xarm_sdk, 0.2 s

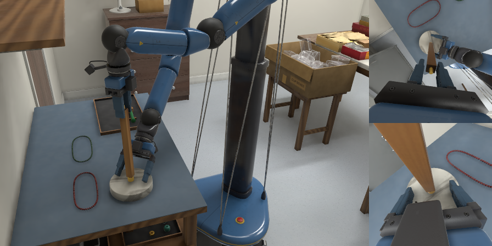R 662 -4 46, 75 27 -61, 34 -94 0, 94. L 670 0 306, 0 0 -100, -94 -35 0, 33. Base. Camera 1244 710 777, -67 -55 -50, -63 78 0
right.set_servo_cartesian([662.4, -3.7, 46.4, -180.0, -52.7, 19.8])
right.set_gripper_position(849)
left.set_servo_cartesian([670.4, -0.4, 306.1, -180.0, 0.2, -69.8])
left.set_gripper_position(295)
base.move(0.0, 0.0, 0.0)

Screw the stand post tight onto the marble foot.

right.set_servo_cartesian([660.2, -4.6, 40.1, -179.8, -51.8, 19.6])
left.set_servo_cartesian([671.4, 0.2, 304.7, -180.0, 0.3, -69.9])
left.set_gripper_position(0)
base.move(-0.1, 0.0, 0.0)
